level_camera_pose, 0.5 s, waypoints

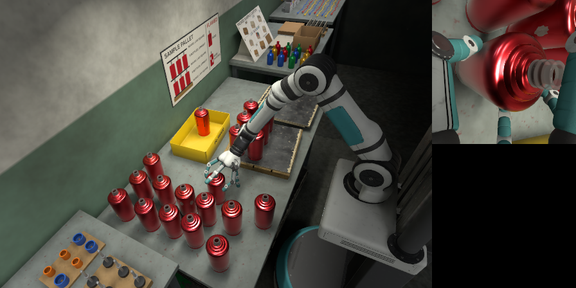R -65 919 734, -57 71 -42, -60 0 80, 81, tips 0 -52 147, 110 -35 132, 29 40 147, -25 35 147, -113 -37 129. Base. Camera 1040, -5 69 73, 100 8 0
R484730434443571458440500580081t500500500i500500500m500500500r500500500l500500500 B500500500

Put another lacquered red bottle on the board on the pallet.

R484730433443571458440500580061t500536486i496501503m479472487r520473485l507502506
